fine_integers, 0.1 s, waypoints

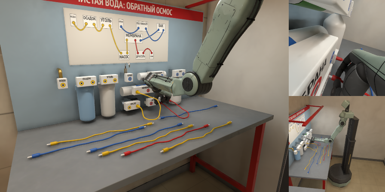R 628 -334 53, 32 -20 -92, -34 -94 8, 1, tips 21 41 128, 24 68 131, 8 54 75, -14 52 66. Base. Camera -41 609 396, 64 -73 -24, -76 -65 -1
62830,-33396,5340,29055,-4808,5401,57,2105,4134,12817,2445,6754,13113,841,5449,7502,-1390,5213,6648,0,0,0

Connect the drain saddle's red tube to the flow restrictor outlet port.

63656,-33740,5340,29050,-4790,5439,0,2617,6284,11567,2963,4652,11612,844,5392,7587,-1333,5176,6730,11,0,0
